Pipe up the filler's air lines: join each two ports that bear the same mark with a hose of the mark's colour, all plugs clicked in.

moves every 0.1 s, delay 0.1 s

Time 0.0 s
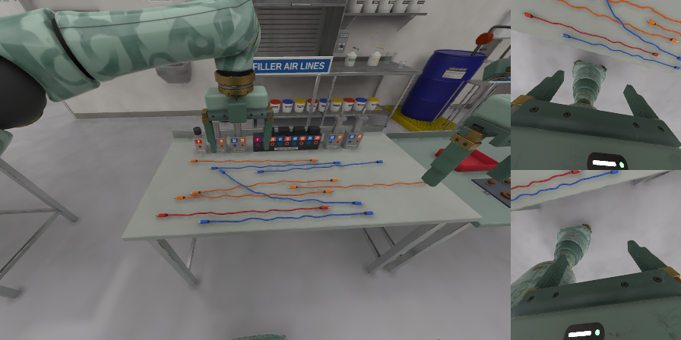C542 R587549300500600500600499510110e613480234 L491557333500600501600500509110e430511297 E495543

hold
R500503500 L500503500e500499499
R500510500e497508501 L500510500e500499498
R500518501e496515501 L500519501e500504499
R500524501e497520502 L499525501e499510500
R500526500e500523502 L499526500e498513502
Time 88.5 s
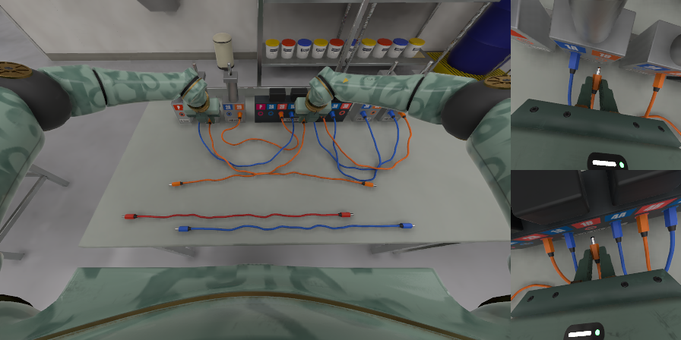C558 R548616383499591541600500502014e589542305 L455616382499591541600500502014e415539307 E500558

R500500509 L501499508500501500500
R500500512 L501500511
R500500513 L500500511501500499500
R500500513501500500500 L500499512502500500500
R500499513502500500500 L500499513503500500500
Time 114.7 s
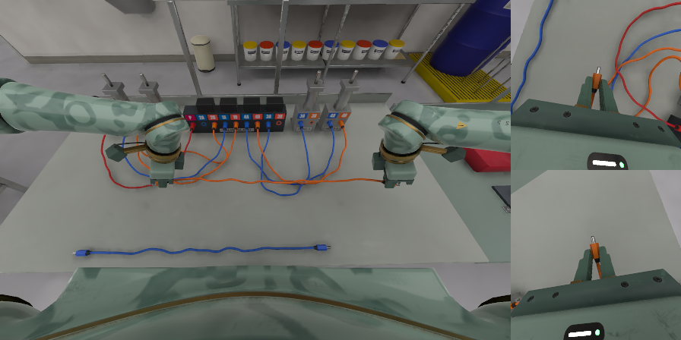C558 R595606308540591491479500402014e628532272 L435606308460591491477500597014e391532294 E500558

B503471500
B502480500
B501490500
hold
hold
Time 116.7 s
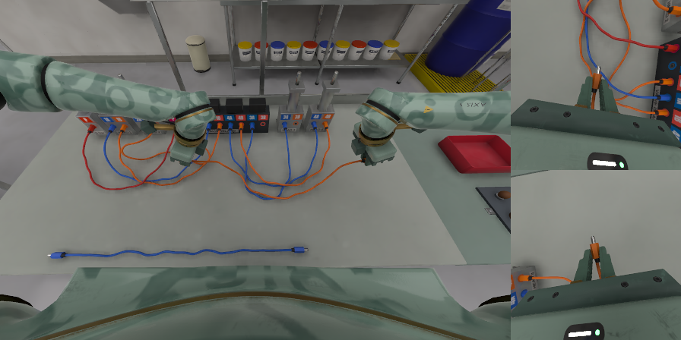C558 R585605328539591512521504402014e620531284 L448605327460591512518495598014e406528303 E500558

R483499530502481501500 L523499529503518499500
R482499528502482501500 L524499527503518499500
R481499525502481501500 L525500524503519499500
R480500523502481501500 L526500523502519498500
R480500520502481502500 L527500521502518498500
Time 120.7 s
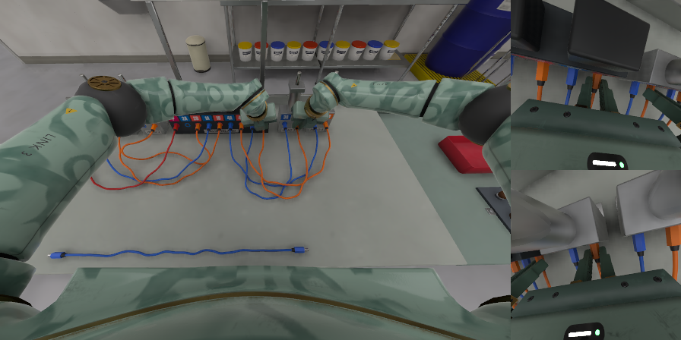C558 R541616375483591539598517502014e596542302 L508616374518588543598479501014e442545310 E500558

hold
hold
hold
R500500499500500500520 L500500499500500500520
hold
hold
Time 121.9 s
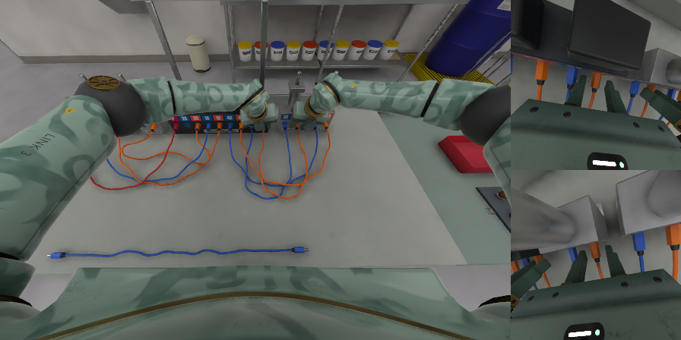C558 R541616374483591539598517502034e596542302 L508616374518588543598479501034e442545310 E500558

R503487492 L497488492
R503480485500502500500 L490481485500498500500
R501476479500505499500 L478477478500495501500
R498481476500510499500 L464481476499491502500
R495489477500514498500 L452489478499487502500
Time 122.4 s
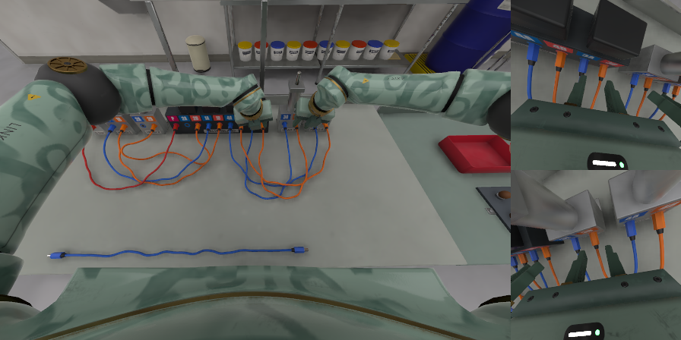C558 R541608368486591540599517498034e601538300 L501608367516588544598480505034e434539310 E500558

R492496479500517498500 L444496480499484502500e458491492
R491498480499517498500 L443499481499483502500
R492499479499517498500 L442500480499482503500
R492499479499517498500 L443499480498483503500
R492500479500517498500 L443499480498483503500
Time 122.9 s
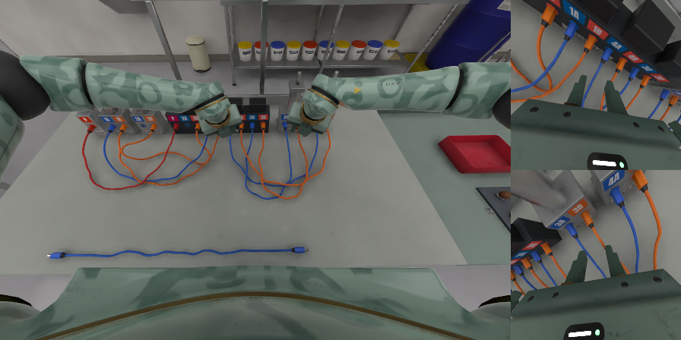C558 R538606357501591541594514468034e599534301 L473606356500589545593483533034e413533306 E500558

R492501479499517498500 L442501480498482502500
R491501478499517498500 L442502480498482502500
R491502478499517498500 L443502480498483503500
R491502478499517498500 L442502479498483503500
R492502478499517498500 L443503479498483502500
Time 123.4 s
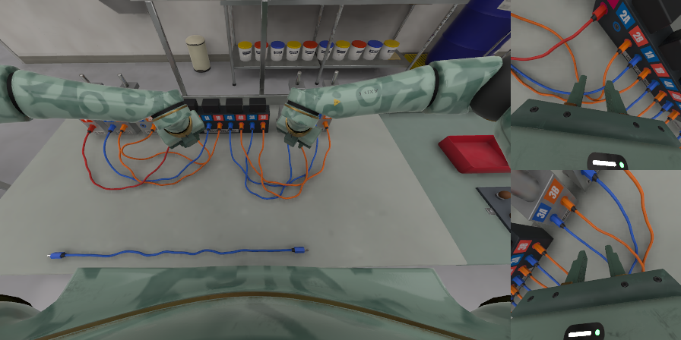C558 R533607346516591538580511441034e591532305 L444607346484590540579487560034e395529296 E500558

R492502478498517498500 L444503479498482502500
R491503477498517498500 L444502479498482502500
R491503477498517498500 L444502478498483502500
R491503477499517498500 L444503478498483502500
R491502478499517498500 L444502478498483502500
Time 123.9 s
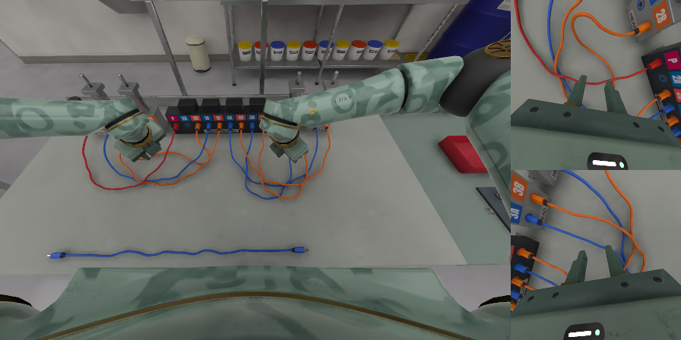C558 R529609334529591528558507419034e581533308 L415608335471591530557491582034e379529281 E500558

R491502477498517499500 L444502478497483502500
R490502477498517499500 L445502479497483501500
R491503477498517499500 L446502479498483501500
R490503477498517499500 L445503478498483501500
R490504477498517499500e488515500 L445504478498483501500
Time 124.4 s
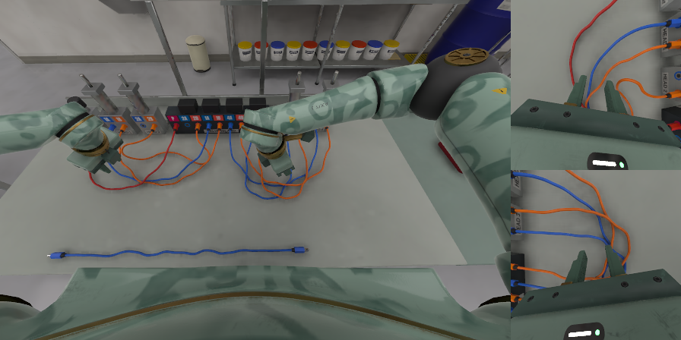C558 R524610322538591515530503405034e572536310 L385610323462591516529496596034e368532263 E500558

R490505478498516499500e489516500 L448505479498484501500
R491506479499516499500 L450505480498485501500
R492506482499513500500 L458505483498487501500
R495504487499509500500 L470503488499491501500
R497502492499506500500 L483502493499495501500
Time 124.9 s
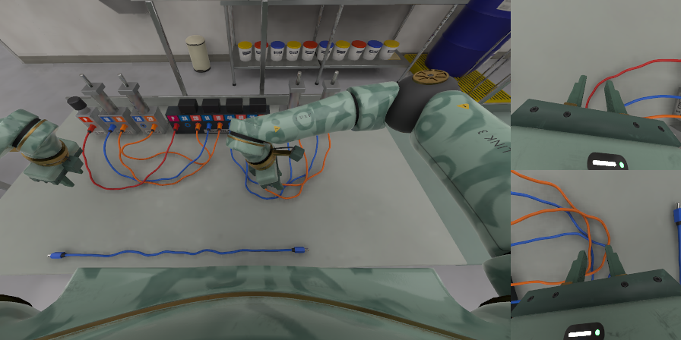C558 R519613312541591502503501400034e567543310 L361613313460591502503499600034e364535249 E500558

L494500497
L499500500500499500500
L500499500
hold
B497499500
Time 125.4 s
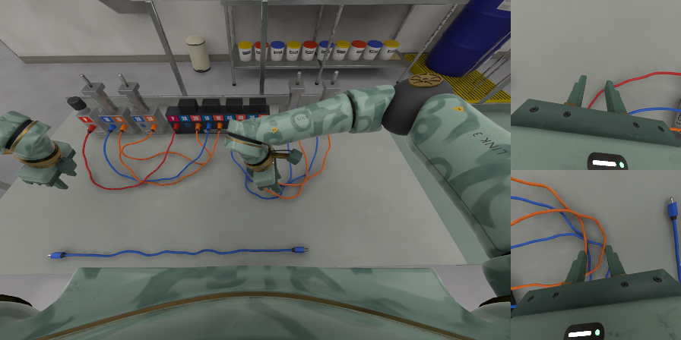C558 R518613310541591500500500400034e566544310 L357613312459591500500500600034e364535248 E500558

B487496501
B472492502
B459488503
B449485504
B444483504
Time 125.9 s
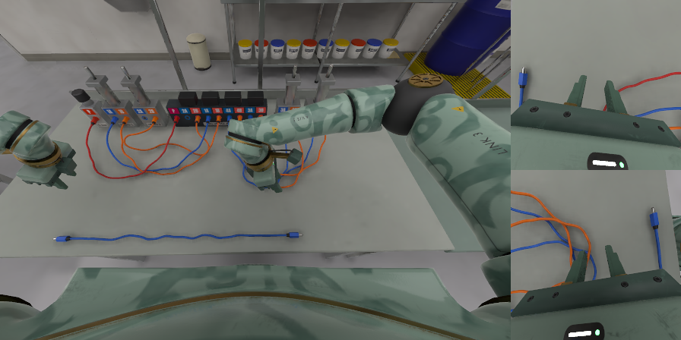C558 R518614310541591499500500400034e566544309 L357613312459591500500500600034e364535247 E500558

B442482504
B446483504
B453486504
B463489503
B477493502
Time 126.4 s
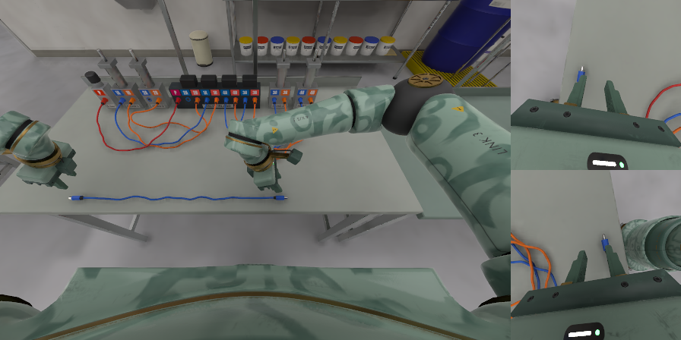C558 R518613311541591500500500400034e565544311 L357613313459591500500500600034e363535249 E500558

hold
hold
hold
hold
hold
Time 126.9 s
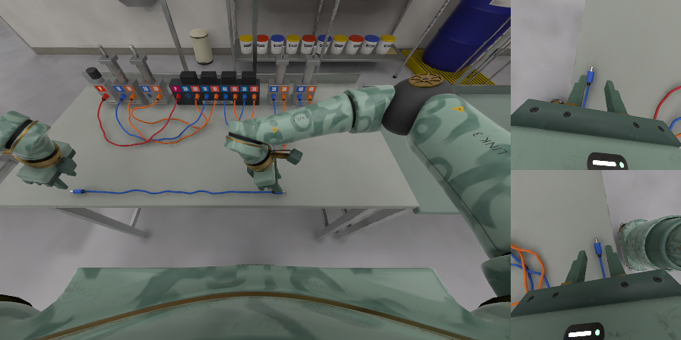C558 R518614310541591500500500400034e566544310 L357613312459591500500500600034e364535247 E500558

hold
hold
hold
hold
R501507499 L499506497
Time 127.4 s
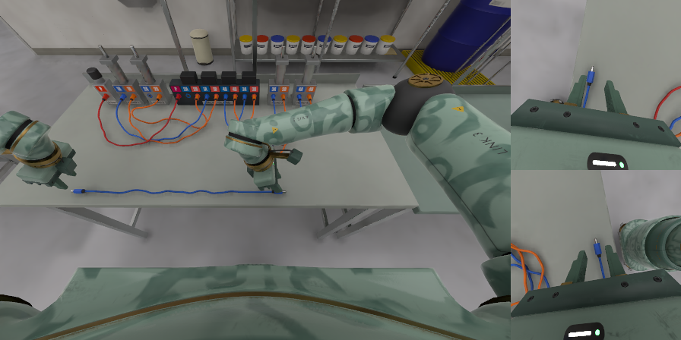C558 R518613311541591500500500400034e566544310 L357613312459591500500500600034e364535248 E500558

R501515500 L498515496
R501523500500499500500 L497524495
R501527499 L498528494500501500500
R502525499 L499525495
R501518500 L500518498
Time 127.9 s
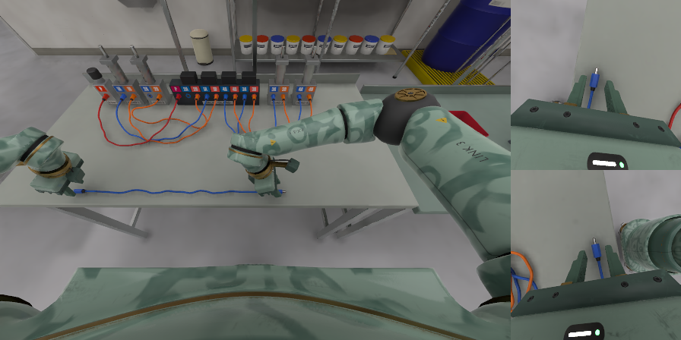C558 R519622311541591500501500400034e565550309 L356622311459591500500500600034e364536250 E500558

R500510500 L501509500
hold
L500500499
R500499499500500500466 L500499499500500500466
hold
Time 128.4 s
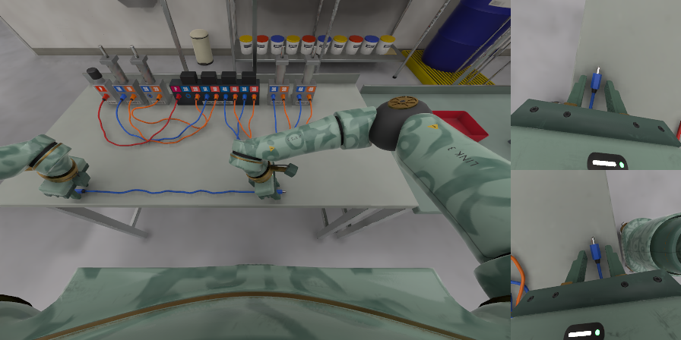C558 R519627311541591500501500400034e564553309 L356627310459591500501500600034e365537252 E500558

L500499500
hold
hold
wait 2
R500489500 L500489499
R500477500 L500477500
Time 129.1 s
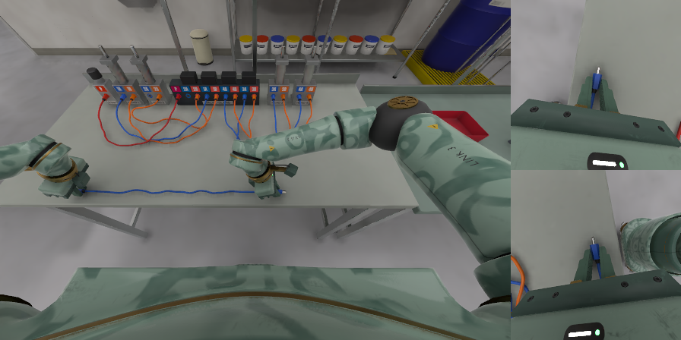C558 R519627310541591500501500400014e564553308 L356627310459591500501500600014e365537252 E500558

R501463500 L500463500
R501456499500500500500e506473504 L500455499
R501460499e505476503 L500459500
R501472499e502482502 L500471500
R500485500e501490501 L500485500
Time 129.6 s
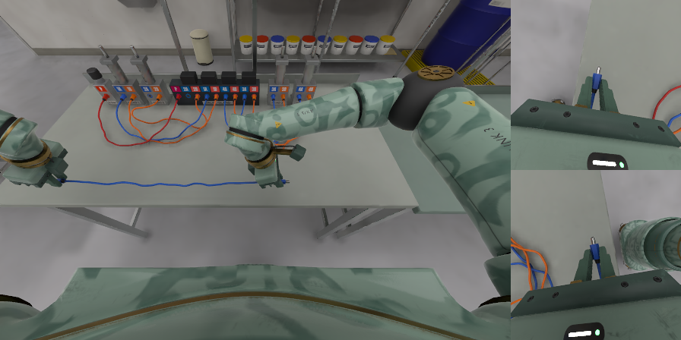C558 R519608311540592501501500400014e567542310 L356608310459591501501500600014e363535244 E500558

L500495500
R500499500
hold
hold
hold
B502503500
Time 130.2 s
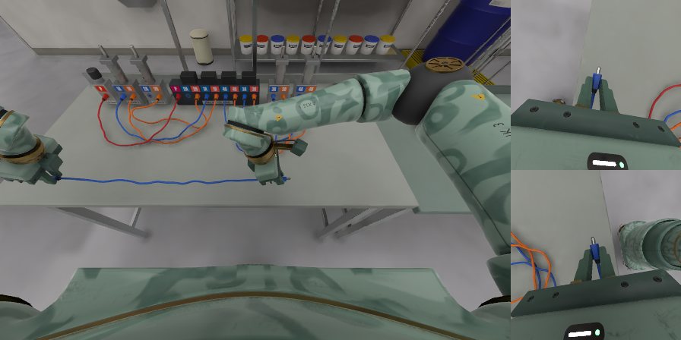C558 R519606311541591500501500400014e567539310 L356606310459591500501500600014e363535243 E500558

B505508500
B509514500
B513519500
B517524500
B520529500
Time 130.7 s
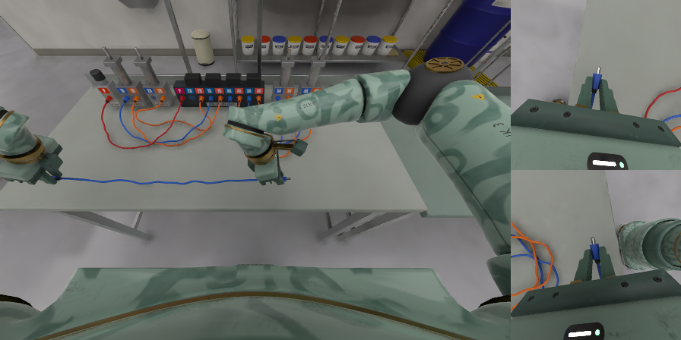C558 R519606311541591500501500400014e567539311 L356606310459591500501500600014e363535243 E500558

B523533500
B525536500
B527539500
B528541500
B528542500
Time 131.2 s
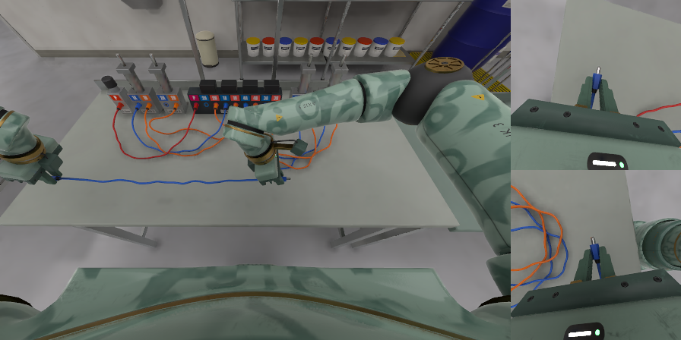C558 R519606311541591500501500400014e569539309 L356606310459591500501500600014e365535241 E500558

B528542500
B528541500
B528540500
B526538500
B524535500
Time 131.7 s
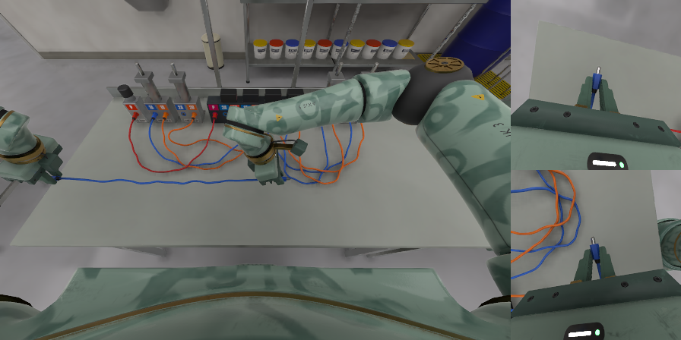C558 R519606311541591500501500400014e569539309 L356606310459591500501500600014e365535241 E500558

B521531500
B518527500
B515522500
B512517500
B508512500
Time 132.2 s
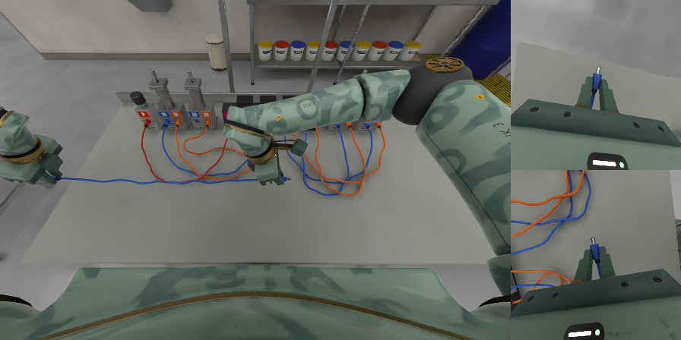C558 R519606310541591500501500400014e568539310 L356606310459591500501500600014e364535242 E500558

B504506500
hold
hold
hold
hold
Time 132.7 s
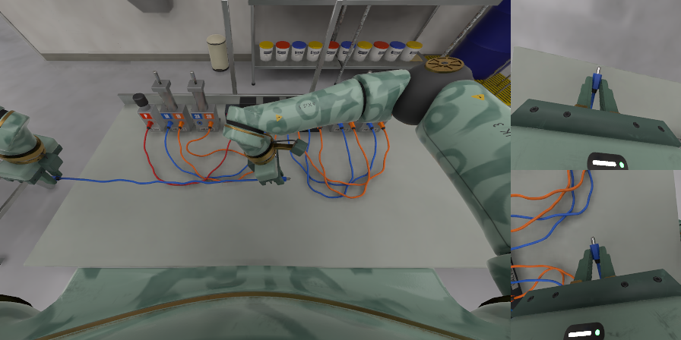C558 R519606311541591500501500400014e567539311 L356606310459591500501500600014e363535243 E500558

R498498505500497500500 L505499505500503500500
R497497512501493500500 L511497512500507500500
R495498522502488500500 L520497522500512500500
R493499529502485501500 L526498528500515500500
R491499533502482501500 L530499533500518500500
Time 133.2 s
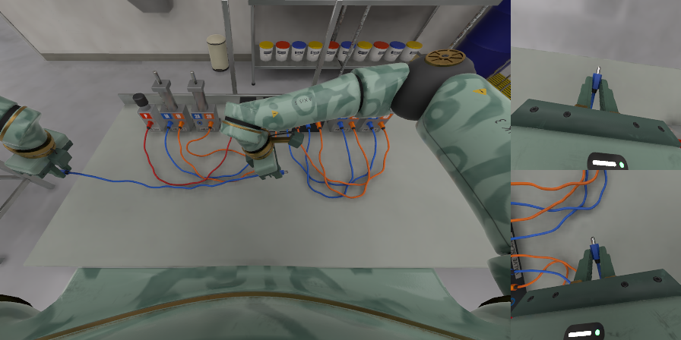C558 R517605317541591507513501401014e565537311 L362605317459591505513500599014e363534247 E500558

R490499534503481501500 L531499534501519499500
R490499535503481501500 L532499534501519499500
R490499535503481502500 L532499534500519499500
R489499534503481502500e498501500 L533499534500519500500
R489499533503481502500 L534499533500519500500
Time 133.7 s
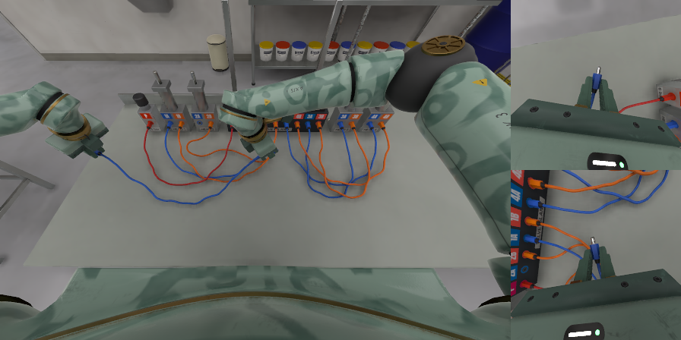C558 R512605335534591523545506411014e561533311 L378605335464591518545501589014e368532262 E500558

R488499530502481502500 L535499529501519500500
R488499527502481502500 L537499526501519499500e513496523
R487500523503481503500 L539500523500519499500e515495524
R486501520503481503500 L541500520500519500500
R486501517502481503500 L543500517500519500500
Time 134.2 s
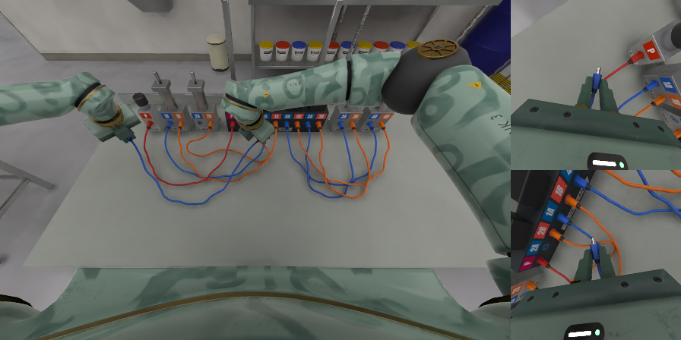C558 R505605350521591537573511432014e561534311 L397605349472591529573500569014e375530275 E500558

R485501515501480502500 L545500515500519499500
R485501514501481502500 L545501514500519499500
R485501514502481503500 L546501514500519499500
R484501513502481503500 L547501514501520499500
R485501513501481503500 L546501513501519500500
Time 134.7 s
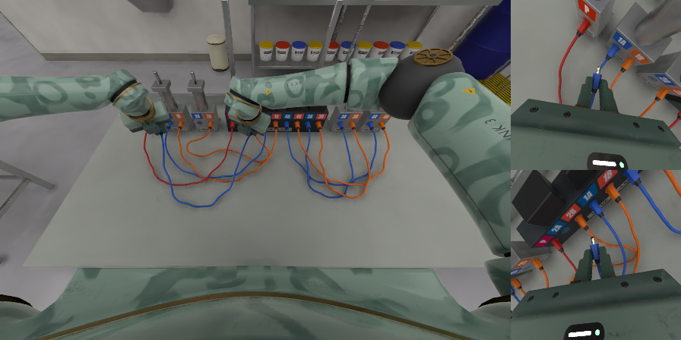C558 R497606358503590543591515462014e561536311 L421605358484591537592500540014e384530286 E500558

R484501512501481503500 L545501513500519500500
R485502513501481503500 L544502513500519500500
R487511513500483503500 L538511514500517499500
R490519513500485503500 L529520513500514499500
R494522511501490502500 L516523511500510499500
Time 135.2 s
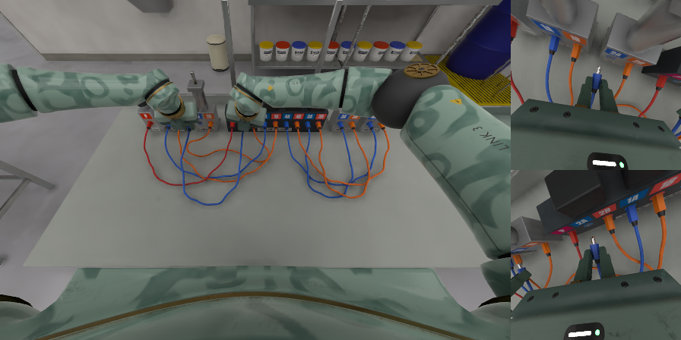C558 R490609365485590542598519493014e561541311 L443609365497591540600500508014e395532296 E500558

R498519507501495501500 L505519508501506500500
R500511503 L500511503
hold
hold
R500499499
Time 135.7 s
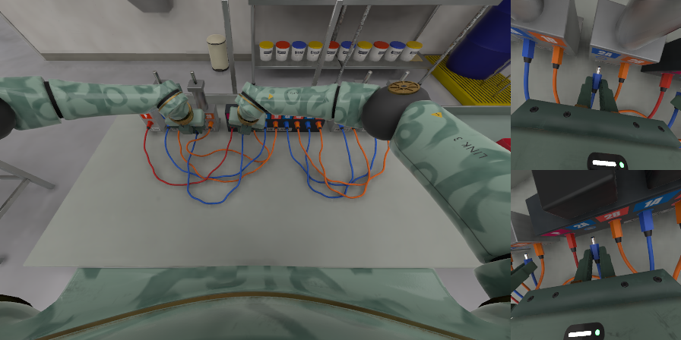C558 R489616368481589541598521500014e559547310 L445616368500591541600500500014e399538299 E500558

hold
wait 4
R500499504500498500500 L500498504
R499499509499497500500 L501498509499501500500
R499499512 L501499512
R500500513 L501500512
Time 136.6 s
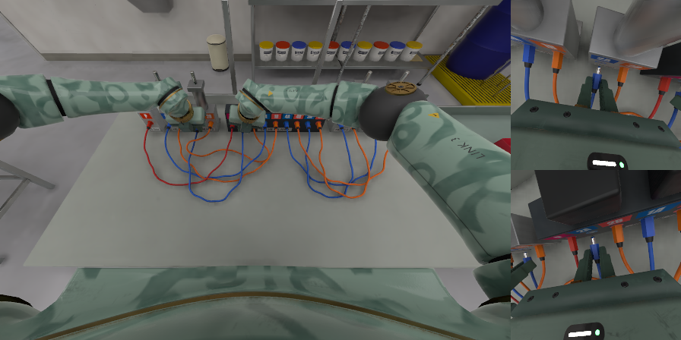C558 R489616371480590540598521503014e558547310 L445615370500592540600500500014e400538299 E500558

R500500513502500500500 L501499512502500500500
R500499514503500500500 L500499514503500500500
R499499518504501501500 L500499518504500500500
R499499518504501501500 L500499518505500500500
R499499518505500501500 L500499518
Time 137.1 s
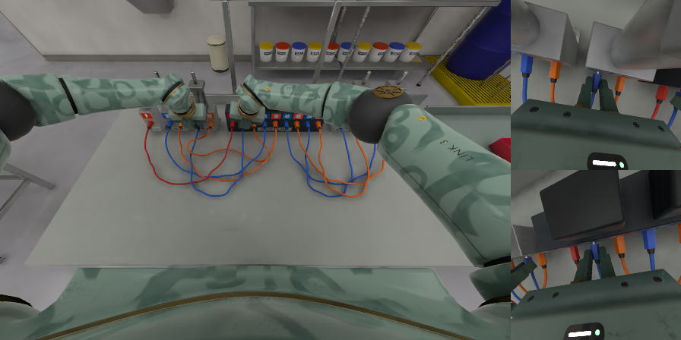C558 R489616376481589540598520501014e554549311 L445616376500591541600500500014e403539303 E500558

R499499515 L500499514
R499499509503499500500 L500498509503501499500
R499499505502499500500 L500498505502501499500
R499499502501499501500 L500498502501500500500
R499499499500499501500 L500498499500500500500
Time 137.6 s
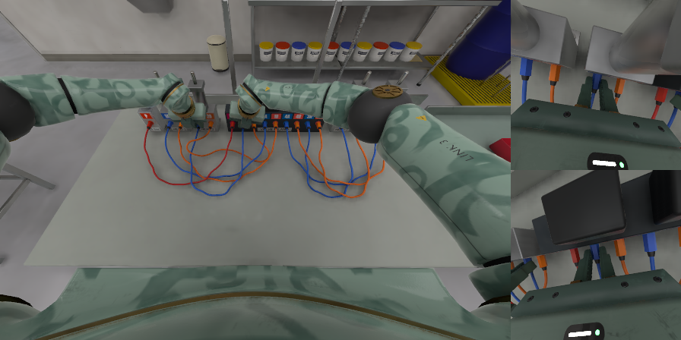C558 R489616376481589541598520502014e554548309 L445616375500591541600500500014e403539302 E500558

R499499499 L500498499
R499499499
hold
hold
R499499499500499500520 L501499499500500500520
hold
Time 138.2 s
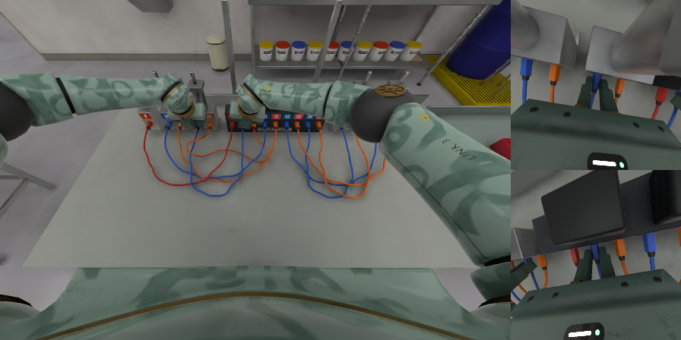C558 R489616375480589540598521502014e554548309 L445616375500591541600500500014e403539301 E500558

L500499499
hold
R502496496 L499495497
R503488491 L500488491
R505478483500500500504e521487503 L500478482500500500504
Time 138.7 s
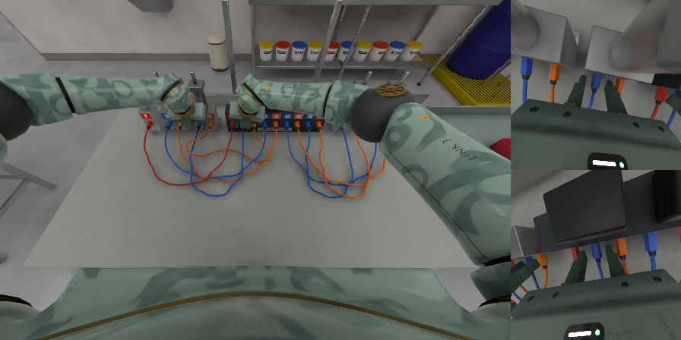C558 R489615374480589540598521503034e555548309 L446615374500591540600500500034e402538301 E500558

R506469472e527481503 L500470471
R505467463500500500512 L500467464500500500508
R503470458 L500469458
R501478461500500500504 L499477461499500500504
R500484471 L499484471
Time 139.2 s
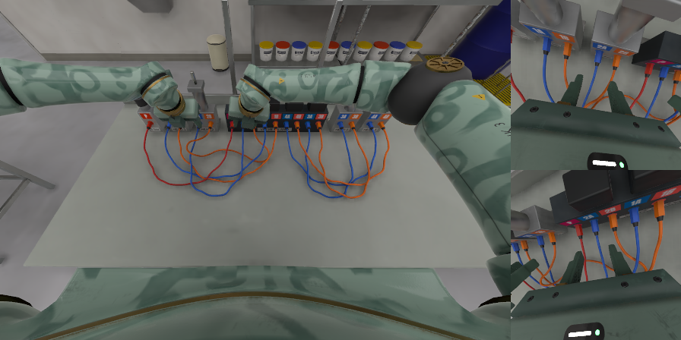C558 R491603362480589541598521503046e568538311 L446602362500591541600500500046e392528294 E500558

R500490482 L500491482
L501496492
hold
L500499500
hold
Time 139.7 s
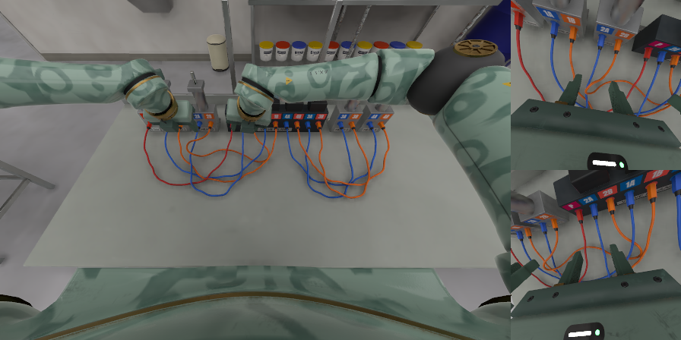C558 R491597352480589541598521503050e571534310 L446597351501592540600500500050e388525290 E500558

hold
hold
hold
hold
hold
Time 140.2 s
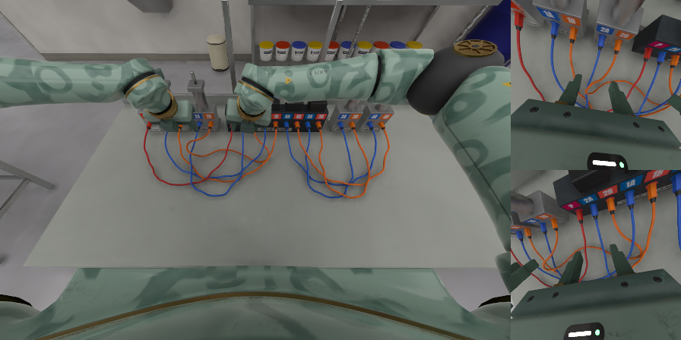C558 R491597352480589540598521503050e570534310 L446596351501592540600500500050e388525290 E500558

hold
hold
